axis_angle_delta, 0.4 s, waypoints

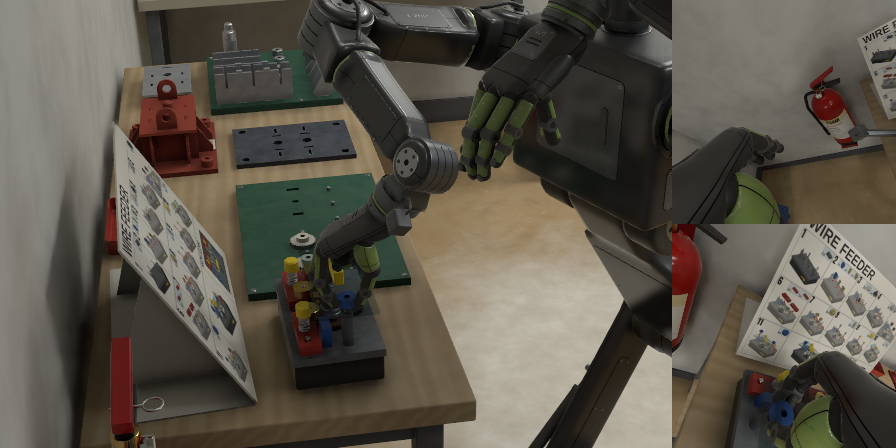R 474 -24 994, -1 -1 -100, 73 -69 0, 17, tips 16 32 124, 23 63 125, 6 66 125, -10 43 56, -22 42 51. L 402 212 1278, 0 0 -100, -100 0 0, 96, tips 15 12 123, 21 -106 124, 4 -106 125, -13 -107 122, -28 -104 102. Base. Camera 1109 1028 1766, -45 -76 -47, -85 53 -4

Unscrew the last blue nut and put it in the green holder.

right position: -0.2 -0.2 0.1; rotation: 0.00 0.00 1.00 53.9; gripper: 0.2; thumb: -0.2 1.9 -0.7; index: -0.1 -0.9 -0.3; middle: 0.0 -1.1 -0.4; ring: -0.1 0.0 0.0; little: 0.0 0.0 0.0
left position: 0.0 -0.1 0.0; rotation: 0.93 0.36 0.10 0.1
base: 0.0 0.0 0.0
